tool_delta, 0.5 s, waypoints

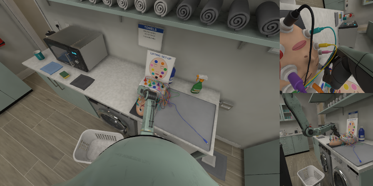R 59 806 625, 43 69 58, -86 11 50, 0, tips 20 46 129, 25 69 132, 8 54 76, -13 52 67. Base. Camera 912, 0 80 61, 100 0 0

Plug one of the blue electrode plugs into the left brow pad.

R479499484501500501505t502493500i499505498m500499510r500497512
